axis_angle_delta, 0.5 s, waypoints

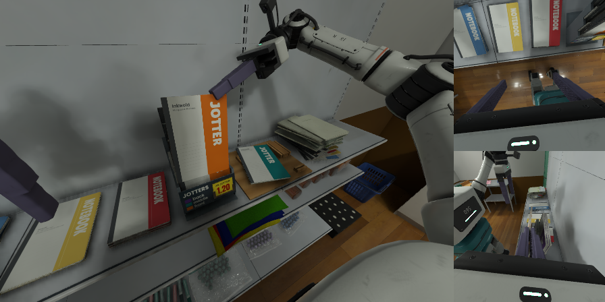R 482 -191 317, -7 89 -46, 98 -2 -19, 5. L 334 166 263, 0 0 -100, 0 -100 0, 128. Base. Head -28 36. Camera 147 -41 416, 71 -38 -59, -47 -88 0

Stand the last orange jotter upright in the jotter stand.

right position: -0.2 0.1 -0.8; rotation: -1.00 -0.06 0.01 1.8; gripper: 0.0
left position: 0.0 0.0 0.0
base: 0.0 0.0 0.0
head: 0.1 0.0
